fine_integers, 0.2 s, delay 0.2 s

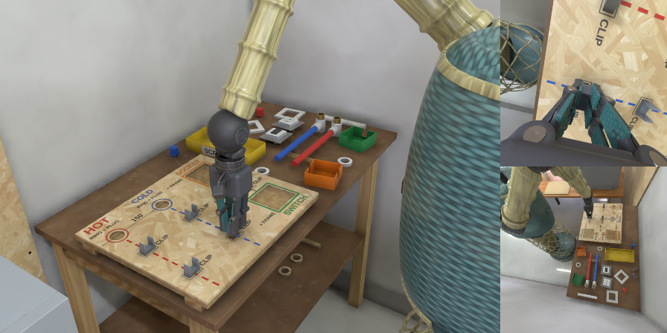R 548 88 76, 1 0 -100, 100 -3 1, 15. Base. Camera 10 809 739, 48 -72 -50, -84 -54 -3
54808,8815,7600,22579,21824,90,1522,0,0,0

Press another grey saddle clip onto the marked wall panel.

54736,8730,6648,22485,21924,90,7,0,0,-4
